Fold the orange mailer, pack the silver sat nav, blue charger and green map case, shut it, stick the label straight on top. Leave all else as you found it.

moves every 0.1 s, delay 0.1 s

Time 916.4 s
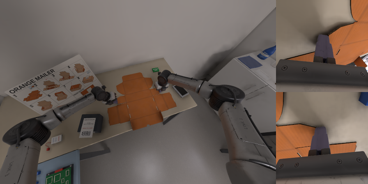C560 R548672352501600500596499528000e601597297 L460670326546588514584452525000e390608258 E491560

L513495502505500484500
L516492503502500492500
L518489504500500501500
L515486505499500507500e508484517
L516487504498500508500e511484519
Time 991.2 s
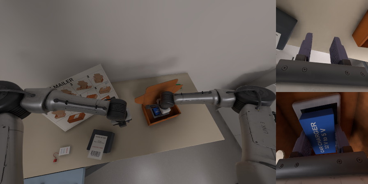C560 R543666306500600500468500595049e617589291 L482638281501600500595500531040e404565278 E491560

hold
hold
hold
hold
R500499500
R500494500
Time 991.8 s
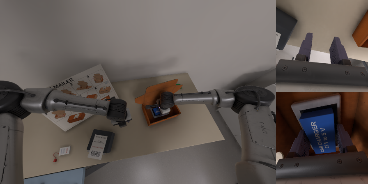C560 R543666306500600500468500595058e617589291 L482638281501600500595500531040e404565278 E491560

R500486500
R501475500
R504467501
R513468503500501500500
R523476505500502500500
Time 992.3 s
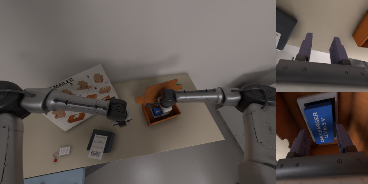C560 R544655306500600500468500595058e621583289 L482638281501600500595500531040e404565278 E491560

R536486508500503500500
R546494511500503500500
R552499512500504500500e531491470
R553500512500504500500
R552500513500504500500
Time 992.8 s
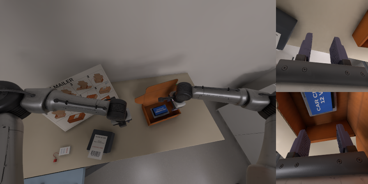C560 R565650311499600500474500597058e637578275 L482638281501600500595500531040e404565278 E491560

R553499513500504500500
R552499512500504499500
R550500514500504499500
R540500520500504500500
R529500529500504500500
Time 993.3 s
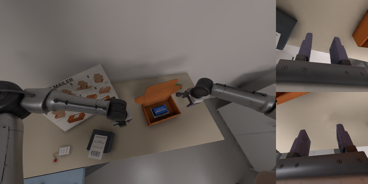C560 R592650319500600500481500598058e646577263 L482638281501600500595500531040e404565278 E491560

R512501539500504500500e487497521
R499502547500504500500e479500531
R492500553501504499500e473503536
R490501553500504499508e468505538
R489503552500504500500e465505537
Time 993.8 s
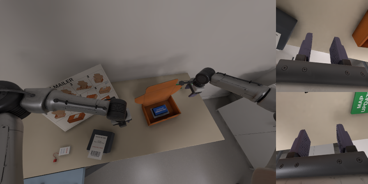C560 R595650341500600500488500599058e635577278 L482638281500600500595500531040e404565278 E491560

R489505549500504500500
R488512539501504500500
R487519528501504499500
R489522515
R492518506500502500500
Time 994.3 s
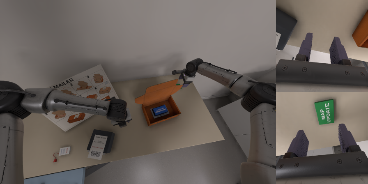C560 R589656362500600500495500600066e618583291 L482638281500600500595500531040e404565278 E491560

R496511501
hold
hold
hold
R500509500
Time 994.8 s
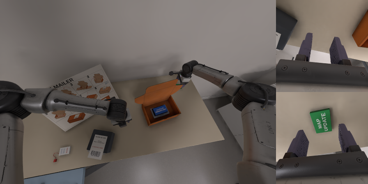C560 R588660362499600500496500600066e617585292 L482638281501600500595500531040e404565278 E491560

R500518500500499500500
R499525500
R499525501
R500521500
R500514500
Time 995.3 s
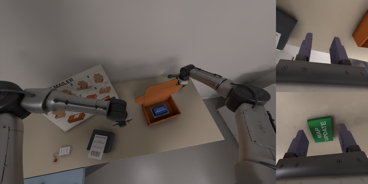C560 R588671363499600500495500600066e614591293 L482638281500600500595500531040e404565278 E491560

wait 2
R500500500
R500500500500500500497
hold
R500500500
hold
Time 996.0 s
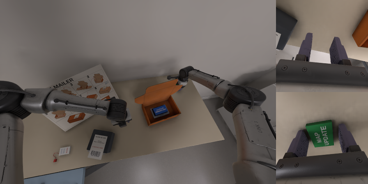C560 R588672363499600500495500600064e613592293 L482638281501600500595500531040e404565278 E491560

R500500500500500500497
hold
R500500500500500500497
hold
R500500500500500500497
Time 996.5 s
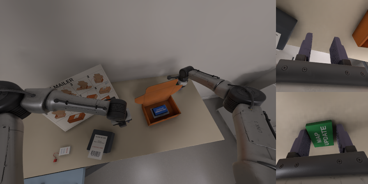C560 R588672363499600500495500600057e613592293 L482638281501600500595500531040e404565278 E491560

hold
R500500500500500500497
hold
R500500500500500500497
hold
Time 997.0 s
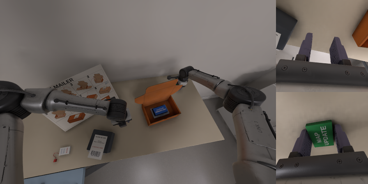C560 R588672363499600500495500600049e613592293 L482638281501600500595500531040e404565278 E491560

R500500500500500500497
hold
R500500500500500500497
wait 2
R500500500500500500497
R500497500
R500491500e502491502
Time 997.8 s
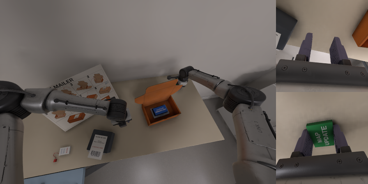C560 R588672363499600500495500600046e613592293 L482638281501600500595500531040e404565278 E491560

R501480500
R502468501
R505462498500499500500
R508461493500498500500
R510467483500497500500
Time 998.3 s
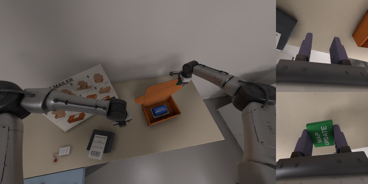C560 R589656361500600500494500600046e620583290 L482638281501600500595500531040e404565278 E491560

R511477471500496500500
R511488460500496500500
R510495452499497500500e534490468
R509498449499497500500e532492466
R509499448500496500500e531494463
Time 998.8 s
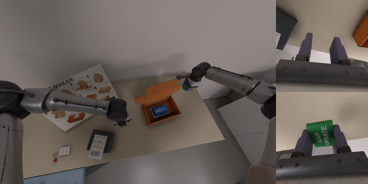C560 R595649341500600500488500599046e637577276 L482638281501600500595500531040e404565278 E491560

R507499450500496500500e527497464
R502500453499496500500e521496470
R489500460499496500500e513498480
R474500470499496501500e503501495
R461501478499496500500e495501509
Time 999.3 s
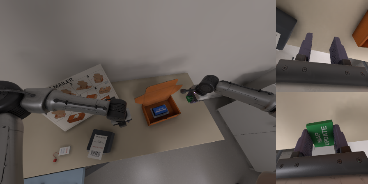C560 R592649319500600500481500598046e646576263 L482638281501600500595500531040e404565278 E491560

R453501484500496500500
R450500487500496500500
R449500487500496500500
R449501487500496500500
R449501486500497501500e472503531
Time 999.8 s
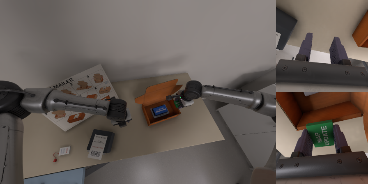C560 R566649311500600500474500596046e636578276 L482638281500600500595500531040e404565278 E491560

R450501489500497501500e470503531
R452501491500496500500
R460503493499497500500
R471502496499498500500
R484501499500499500500
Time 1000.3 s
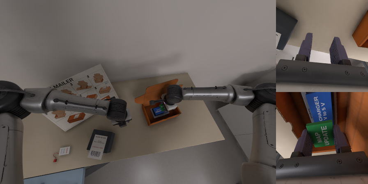C560 R544650306500600500469500595046e621581290 L482638281500600500595500531040e404565278 E491560

R493500500
hold
hold
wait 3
R501500500
hold
